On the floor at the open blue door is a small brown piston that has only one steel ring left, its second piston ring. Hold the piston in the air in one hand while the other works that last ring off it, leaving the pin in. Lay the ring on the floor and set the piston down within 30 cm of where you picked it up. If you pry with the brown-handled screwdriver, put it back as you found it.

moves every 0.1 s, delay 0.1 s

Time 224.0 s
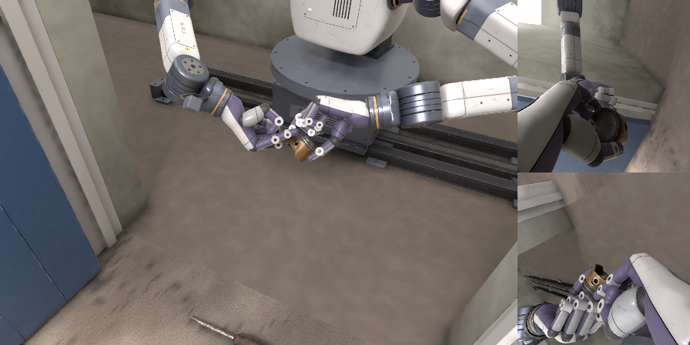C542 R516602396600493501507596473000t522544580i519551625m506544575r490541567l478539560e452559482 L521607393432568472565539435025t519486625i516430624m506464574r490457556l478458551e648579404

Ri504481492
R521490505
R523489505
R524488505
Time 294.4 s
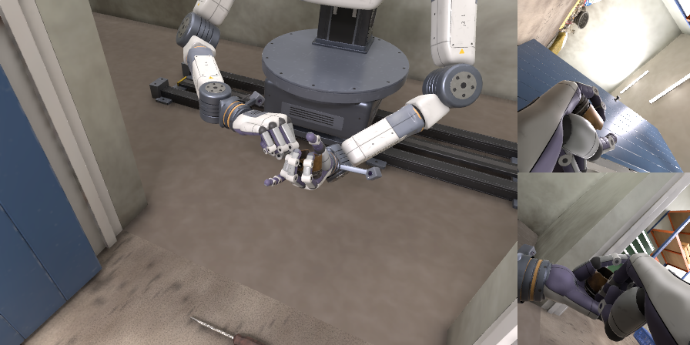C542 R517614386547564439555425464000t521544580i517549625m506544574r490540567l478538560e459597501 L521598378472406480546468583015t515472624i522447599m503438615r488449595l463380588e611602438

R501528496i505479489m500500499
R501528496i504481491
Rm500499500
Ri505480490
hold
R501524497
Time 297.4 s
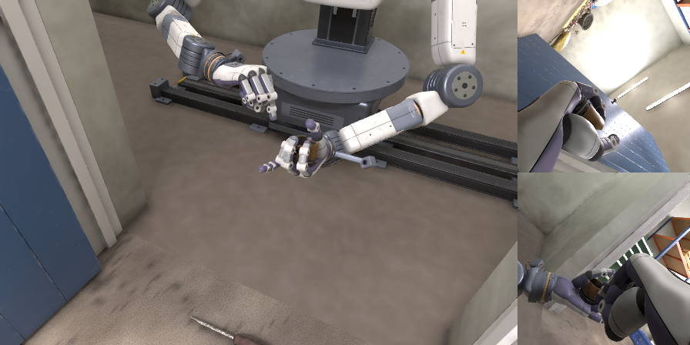C542 R505598406544567440562429467000t521544580i517547624m506544575r490540567l478538560e439586516 L519592379476407473549464580016t518474624i522448599m503439615r488450595l463380588e612602439

R489493505492488511500 L498503503495501493500
R489494504492488512500 L497504504494501491500t499500500
R489493504492488512500 L496505505492501489500t499500500
R490492505492488512500i500502501 L496505506491502488500t498500501
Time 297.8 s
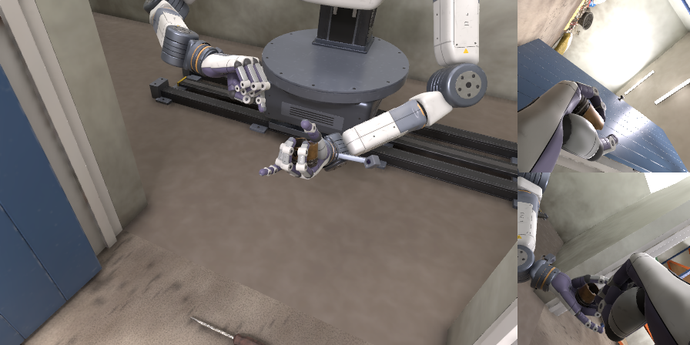C542 R501595408543567439577438487000t521544580i518546624m506544575r490540567l478538560e437583516 L518594380466408480546465582017t516475624i522448599m503439615r488449595l463380588e614601438

R490493505492488512500 L496505505491502488500t498497500
R490493504491488512500 L496506505491501487500t498493500
R490493504491488512500 L496506506491501487500t498489499
R490493504492488512500 L496505506491502487500
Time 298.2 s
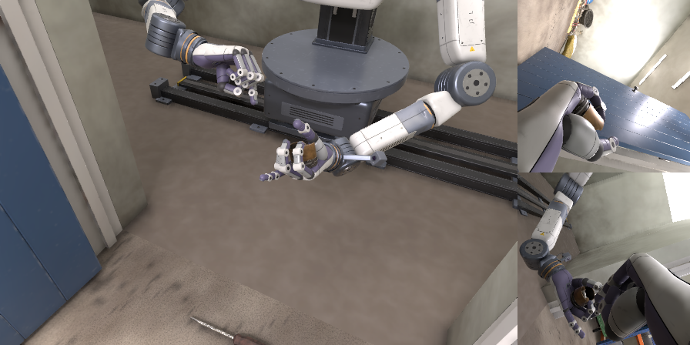C542 R496592410542566438587452508000t521544580i518548625m506544575r490540567l478538560e435579513 L516596383450414492541468585018t515477625i522448599m503439615r488449595l463380588e617599436

R489493505492488512500 L495504506491502488500
R489494505492488511500 L496504505491502488500t501497499
R490494505492489511500 L496504506491502488500t501495498
R490493505492489512500 L496505506491502487500t501494498
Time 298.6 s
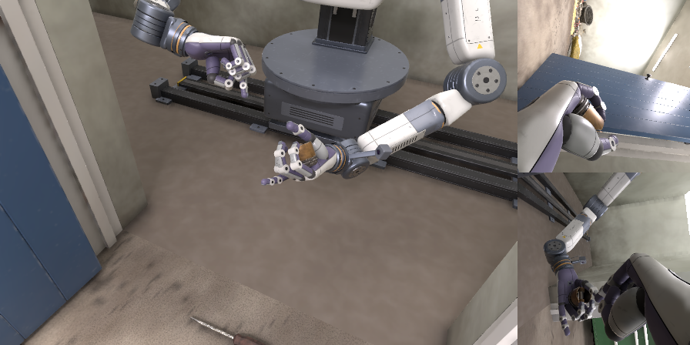C542 R492590412542565437591469528000t521544580i518548625m506544575r490540567l478538560e433575511 L513599386435424504539472588017t516475625i522448599m503439615r488449595l463380588e620597433

R490493505491488512500 L495504506491501487500t499493498
R489493504491488512500 L495504505491501488500t498494500
R490494505492488512500 L495504506491502488500t497496501
R490493505492488512500 L495504506491502487500
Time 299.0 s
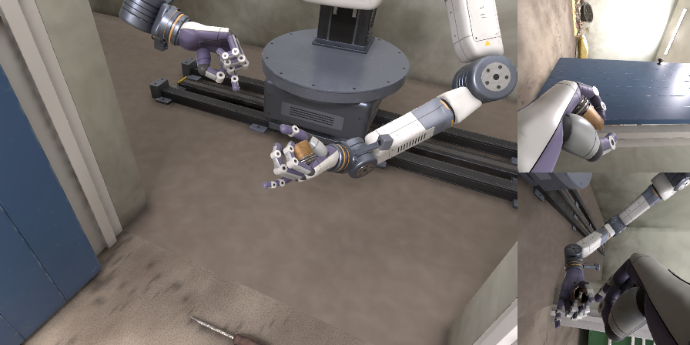C542 R488587414541564436588489546000t521544580i518548625m506544575r490540567l478538560e431571508 L511601389423437514536477591014t516473624i522448599m503439615r488449595l463380588e623594431

R492495504494491509500 L497503505492501490500
R496497502497495505500 Lt500499500
Lt500497499
R500500500500500500500 Lt500495499
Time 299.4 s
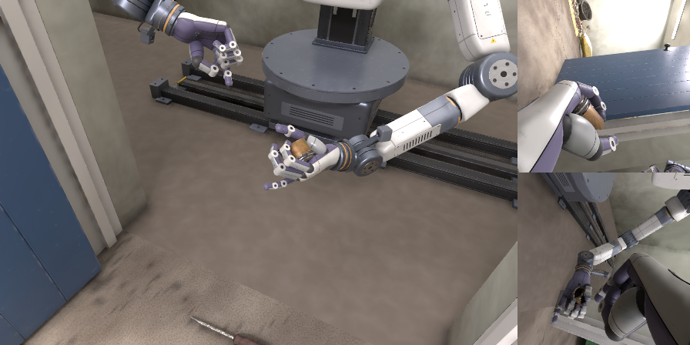C542 R485585415542564435583502555000t521544580i518548625m506544575r490540567l478538560e430568507 L509603391417448520535481592018t515476625i522448599m503439615r488449595l463380588e626592430

Lt499493499
R500500499499500501500 L499500500500500499500t499492499
R501500499497496505500 L497501502497501494500t498491499
R503500499494491509500 L496503505493501490500
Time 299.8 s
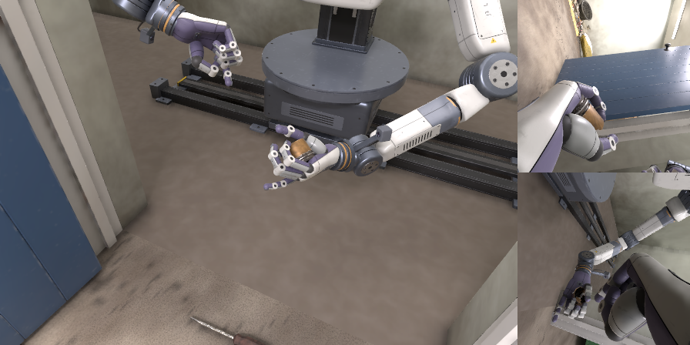C542 R485585415541564435583502555000t521544580i518548625m506544575r490540567l478538560e430567507 L509603391417448520535481592016t516474624i522448599m503439615r488449595l463380588e626592430

R506502497492488511500 L496504506491502488500
R508504495491488512500 L495504507491502487500
R510505495491488512500 L494503506491502487500
R511504495491488512500 L495504507491501488500
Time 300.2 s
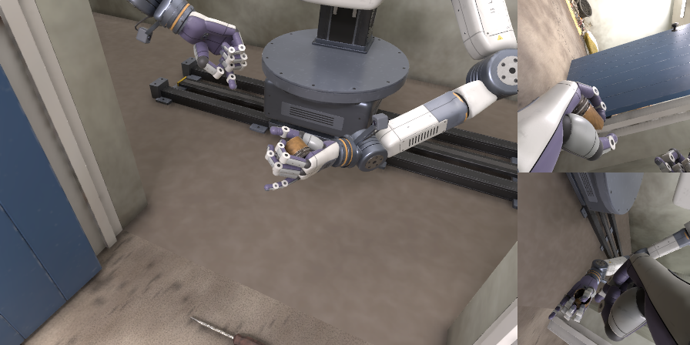C542 R487586413542563434571523567000t521544580i518548625m506544575r490540567l478538560e430566503 L507605394410467528534486593014t515473624i522448599m503439615r488449595l463380588e628590428

R510505494492488512500 L495504506490501488500
R510505494492489512500 L494504507491502487500
R510505495491489512500 L494503507491502487500
R510505495491488512500 L495503507491502488500
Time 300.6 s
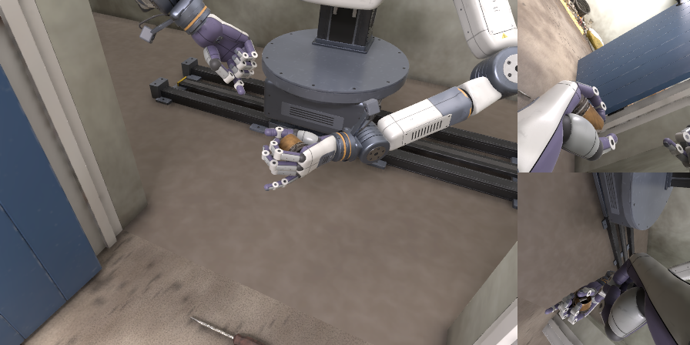C542 R492588411542562434554542573000t521544580i518548625m506544575r490540567l478538560e432564497 L504608396406487533534492594014t515473624i522448599m503439615r488449595l463380588e630589428

R511504495492488512500 L495504506491501488500
R511504495492489511500 L495503506492501489500
R511505495491489511500 L495503506493501490500
R510505494491488512500 L495502505494501492500
